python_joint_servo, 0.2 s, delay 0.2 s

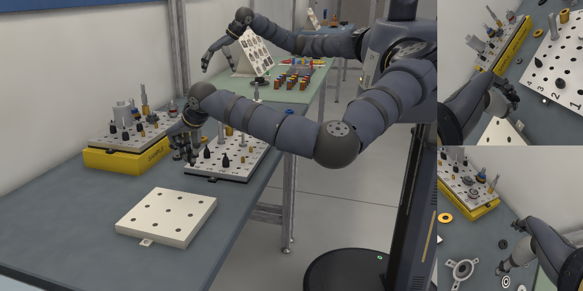R joints 75 52 -52 97 61 -87 34, 611 -300 221, 0 0 -100, 100 0 0, 96, tips 15 -12 123, 21 106 124, 4 106 125, -13 107 122, -28 104 102. L joints 64 46 -55 82 80 -67 -18, 632 237 89, 0 0 -100, -70 71 0, 12, tips 15 -30 124, 24 -59 126, 6 -55 125, -10 -43 56, -22 -41 51. Torso joints 679. Base. Camera 425 1098 504, 13 -91 -40, -99 -12 -4
right.servo_j([1.316, 0.915, -0.904, 1.685, 1.067, -1.519, 0.601])
right.gripper.move(0.096)
right.move_thumb(0.015, -0.012, 0.123)
right.move_index(0.021, 0.106, 0.124)
right.move_middle(0.004, 0.106, 0.125)
right.move_ring(-0.013, 0.107, 0.122)
right.move_little(-0.028, 0.104, 0.102)
left.servo_j([1.113, 0.802, -0.952, 1.438, 1.405, -1.171, -0.315])
left.gripper.move(0.012)
left.move_thumb(0.015, -0.030, 0.124)
left.move_index(0.024, -0.059, 0.126)
left.move_middle(0.006, -0.055, 0.125)
left.move_ring(-0.010, -0.043, 0.056)
left.move_little(-0.022, -0.041, 0.051)
torso.move(0.679)
base.move(0.000, 0.000, 0.000)

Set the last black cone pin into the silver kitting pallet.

right.servo_j([1.315, 0.917, -0.904, 1.688, 1.067, -1.519, 0.602])
left.servo_j([1.087, 0.754, -0.996, 1.712, 1.241, -1.184, 0.022])
left.gripper.move(0.000)
left.move_thumb(0.017, -0.053, 0.116)
left.move_index(0.021, -0.043, 0.119)
left.move_middle(0.006, -0.045, 0.120)
left.move_little(-0.021, -0.041, 0.051)
